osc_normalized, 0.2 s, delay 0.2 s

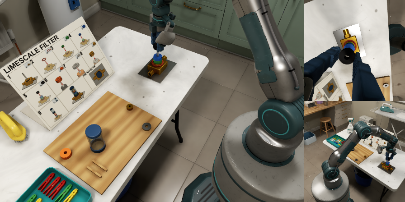R 638 -55 146, -1 0 -100, -96 27 1, 39. Base. Camera -48 597 876, 49 -43 -76, -66 -75 0

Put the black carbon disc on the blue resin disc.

[0.000, -0.002, -0.128, 0.000, 0.000, 0.000, 0.30, 0.000, 0.000, 0.000]
